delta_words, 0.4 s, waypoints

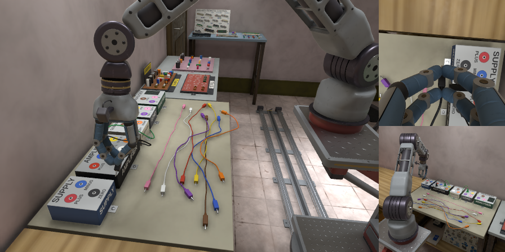R -162 346 466, -7 98 -18, -100 -7 3, 0, tips 18 -6 146, 18 7 147, -18 6 147, -18 -8 146. Base. Camera 514, 1 49 87, 100 -2 0

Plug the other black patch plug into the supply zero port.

R left 61 down 22 near 12 tipaway 27 ccw 9 tipright 2t500501498i500495498m500495498r500505498 B500500500
